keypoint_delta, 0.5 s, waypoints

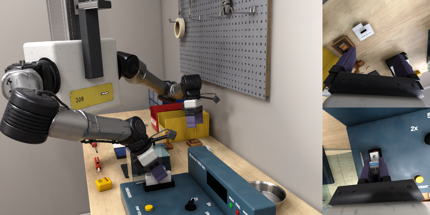R -26 431 927, 46 88 13, 27 0 -96, 18. L 128 388 1329, 6 99 -14, -39 -11 -92, 94. Base. Camera 537, -1 23 97, 100 5 0

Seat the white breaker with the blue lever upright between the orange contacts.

R500500501496500514505500484 L500500500 B500500500
